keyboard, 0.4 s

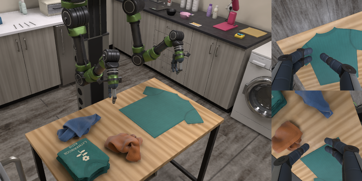R -86 831 1154, 0 100 0, -23 0 97, 38, tips 0 -28 145, 12 27 147, -12 27 147. L 315 835 1497, -1 100 1, 30 1 -95, 18, tips 0 17 142, 12 -19 145, -12 -19 145. Base. Camera 1851, 3 56 83, 100 -5 0

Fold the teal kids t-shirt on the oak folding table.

R> d57 f12 w1 q2 x12 thumb 0 6 -2 index 0 -6 -1 middle 0 -6 -1 L> d28 f19 s51 q1 z12 thumb 0 9 3 index 0 -6 2 middle 0 -6 2
